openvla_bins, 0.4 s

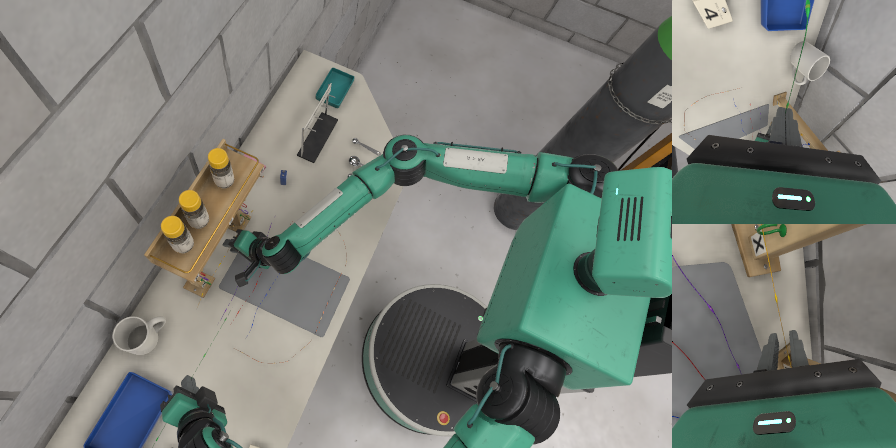R -276 58 1188, -72 -6 69, -54 -57 -62, 17. L -298 322 908, -41 -27 87, -66 -57 -48, 0. Base. Camera 2044, 9 -39 -92

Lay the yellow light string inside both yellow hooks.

128 128 129 128 128 126 25 128 128 128 128 128 128 6 128 128 128
